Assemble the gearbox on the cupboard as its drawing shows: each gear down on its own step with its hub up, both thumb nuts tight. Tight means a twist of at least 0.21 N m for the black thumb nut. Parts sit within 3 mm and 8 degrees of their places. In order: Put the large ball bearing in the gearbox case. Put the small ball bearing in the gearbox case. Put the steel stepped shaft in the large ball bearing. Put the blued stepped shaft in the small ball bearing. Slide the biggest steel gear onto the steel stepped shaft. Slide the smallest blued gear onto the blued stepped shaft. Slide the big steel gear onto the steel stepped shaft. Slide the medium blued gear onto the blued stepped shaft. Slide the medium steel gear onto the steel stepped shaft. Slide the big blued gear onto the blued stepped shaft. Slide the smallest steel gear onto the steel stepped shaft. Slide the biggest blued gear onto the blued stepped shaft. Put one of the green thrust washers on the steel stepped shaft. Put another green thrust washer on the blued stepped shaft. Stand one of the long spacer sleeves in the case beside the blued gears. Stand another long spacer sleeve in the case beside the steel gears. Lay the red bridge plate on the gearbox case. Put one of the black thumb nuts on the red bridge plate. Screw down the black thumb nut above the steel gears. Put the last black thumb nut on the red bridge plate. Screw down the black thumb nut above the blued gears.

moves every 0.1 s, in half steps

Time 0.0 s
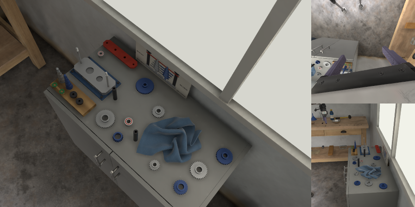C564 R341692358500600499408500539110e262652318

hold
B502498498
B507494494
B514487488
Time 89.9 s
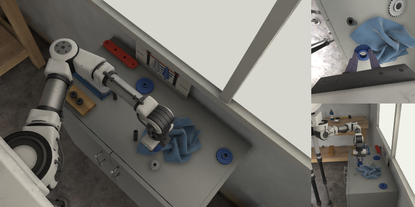C564 R514746330501600500568500574031e439688382

R434472586
R436472584
R436476584e398486481
R437474586e406484477
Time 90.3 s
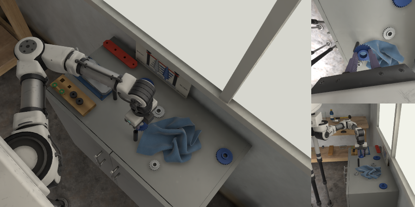C564 R502741346501600499568500574031e415686380

R436474587e409488474
R436474584
R436474584
R436474584e434486467
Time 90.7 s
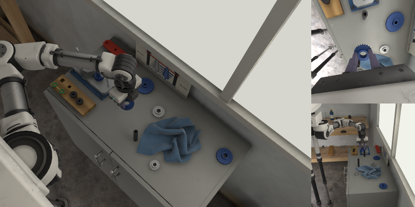C564 R489736364501600499568500574031e397685374

R436472584
R434472583
R436474584
R434480586e466492476
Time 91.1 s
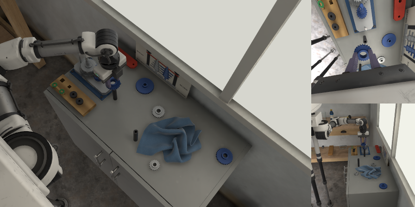C564 R475730384501600499567500574031e386683367

R436482584e473488479
R438490581e476494482
R445500574e486500488
R460514553
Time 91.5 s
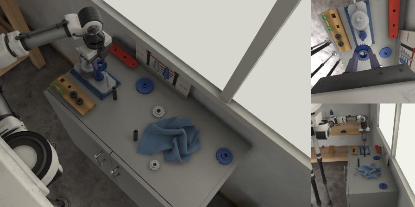C564 R462728402501600499567500574031e380682363

R477524530
R491524513
R497520503
R500512500
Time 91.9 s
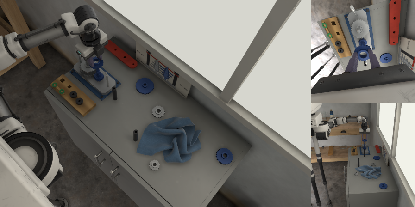C564 R459733406500600500567500574031e379685363

R501506498
hold
hold
hold
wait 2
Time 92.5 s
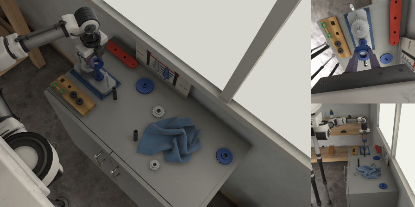C564 R459734406501600500567500574031e379685363

R500512500500502500500
R499528502500504500500
R499550502500508500500
R499564502500510500500
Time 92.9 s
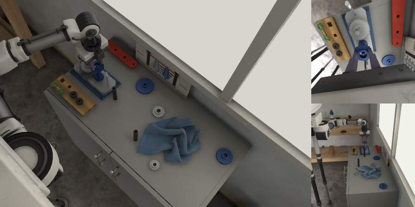C564 R459741406501600499570500571031e379689363

R500558500500510500500
R500540500500506500500e495512496
R500518500e498502499
hold
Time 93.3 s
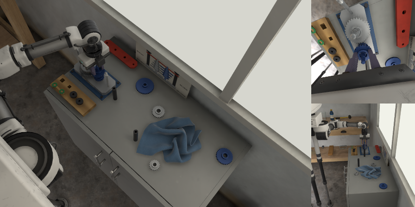C564 R459749406501600499573500568031e379693362

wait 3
R500500500
R500502500
R500506500
R500508500
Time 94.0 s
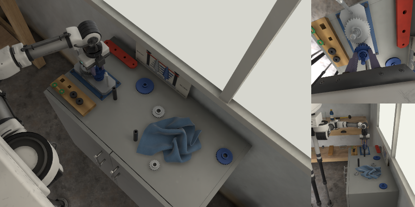C564 R459749406501600499573500568031e379693362

R500508500
R500508500
R500508500
R500508500
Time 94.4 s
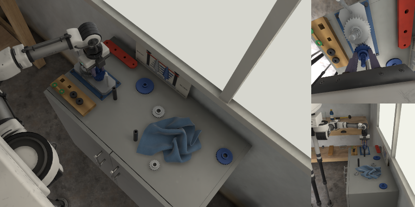C564 R459751406500600499573500568031e379694362

R500508500
R500510500
R500510500
R500510500
